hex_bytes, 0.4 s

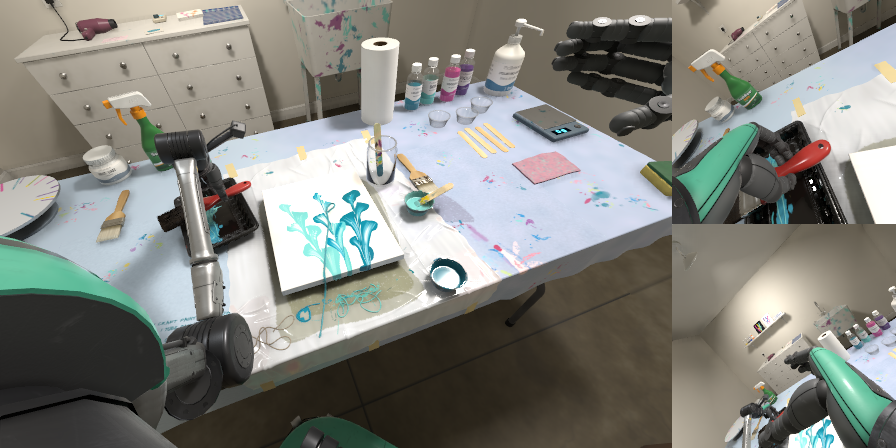R 220 111 255, -99 9 12, 10 -21 97, 96, tips 15 -12 123, 21 106 124, 4 106 125, -13 107 122, -28 104 102. L -309 443 507, 8 100 4, 60 -1 -80, 17, tips 14 -30 124, 24 -63 125, 6 -61 125, -10 -42 56, -22 -42 51. Camera 508, -5 75 66, 100 7 0

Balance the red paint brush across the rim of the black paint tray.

8008008008008008000008008008008008008008008008008008008008008008007F77FD836800800800F9C81280580A8008008008008008008067ED7F8800800800
